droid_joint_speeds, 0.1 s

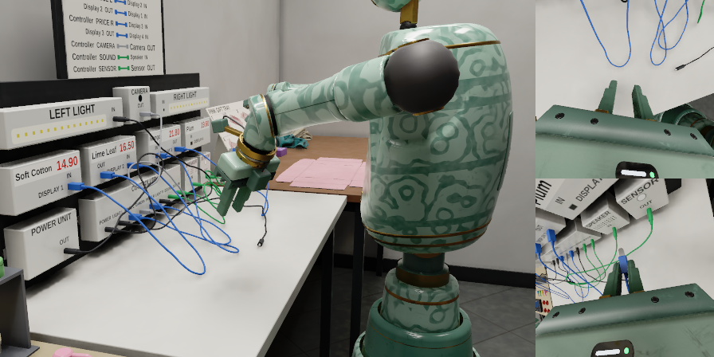R joints 74 64 -74 108 90 -57 67, 554 -258 163, 51 38 -77, 0 -90 -44, 12. L joints 77 101 -85 138 90 -55 26, 365 353 158, 44 -25 -86, -49 -87 0, 28. Torso joints 334. Base. Camera 36 1252 425, 27 -94 -22, -96 -27 0

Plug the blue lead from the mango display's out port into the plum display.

[-0.12, 0.03, 0.20, -0.13, 0.62, 0.44, -0.44, 1.00, 0.00, 0.00, 0.00, 0.00, 0.00, 0.00, 0.00, 0.75, 0.000, 0.000, 0.000, 0.00]
